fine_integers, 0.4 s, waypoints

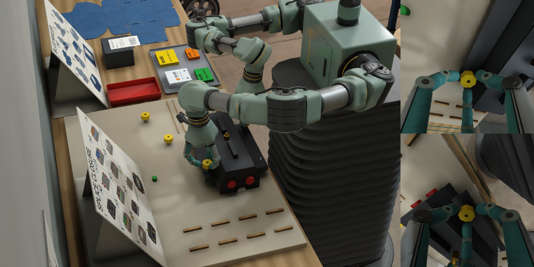R 335 2 108, 12 0 -99, -44 90 -5, 36, tips 0 -26 147, 22 13 147, -23 13 146. L 508 161 109, -11 0 -99, -56 -83 7, 33, tips 0 25 147, 21 -12 146, -21 -12 146. Base. Camera 844 1470 1291, -19 -76 -62, -97 26 -2
33511,245,10754,-6830,29497,-364,3559,0,-2561,14688,2226,1293,14687,-2281,1253,14620,50772,16116,10891,29629,-9168,-1688,3284,0,2520,14690,2079,-1163,14591,-2115,-1184,14620,0,0,0

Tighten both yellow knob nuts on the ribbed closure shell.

33449,298,11178,-20766,22401,-1134,3503,0,-2518,14677,2194,1286,14656,-2350,1195,14666,50831,16102,11243,31013,5918,-1746,3563,0,2607,14690,2128,-1206,14615,-2246,-1295,14721,42,61,-2
